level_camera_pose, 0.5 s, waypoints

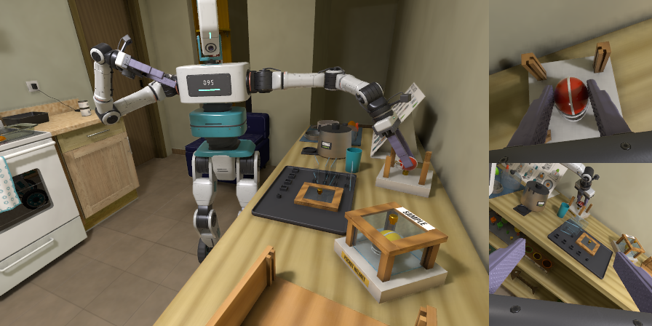R -290 74 992, 91 39 -15, -2 -33 -95, 128. L 533 362 799, 46 83 -33, -59 0 -81, 48. Base. Camera 446, -2 39 92, 100 6 0
R428519498591539485498467405128 L633590450546583467441500419048 B500500500

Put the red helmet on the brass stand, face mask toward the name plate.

L633593450546583467441500419038
